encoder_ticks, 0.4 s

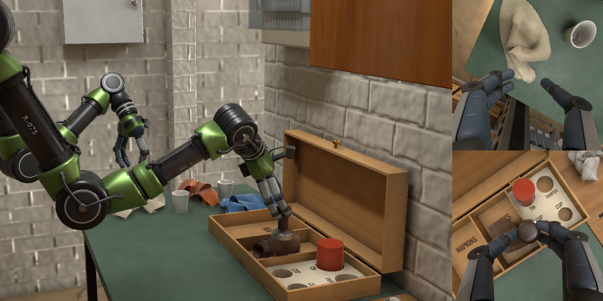R joints 6 20 99 28 -81 109, 681 -255 157, 39 -21 -90, -48 -88 0, 26, tips 0 -22 145, 12 21 146, -12 21 146. L joints 24 6 121 44 -112 121, 462 308 146, 0 -1 -100, 53 -85 1, 43, tips 0 30 146, 12 -29 146, -12 -29 147. Torso joints 622. Base. Camera 109 -1396 586, 35 91 -23, 93 -36 0
2115,2274,3179,2366,1128,3285,26,0,-22,145,12,21,146,-12,21,146,2316,2114,3426,2548,770,3428,43,0,30,146,12,-29,146,-12,-29,147,622,0,0,2048

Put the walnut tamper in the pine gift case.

2194,2328,3085,2359,1173,3282,11,0,-4,139,12,6,141,-12,6,141,2317,2113,3426,2547,770,3428,42,0,31,146,12,-29,146,-12,-29,147,623,0,0,2048
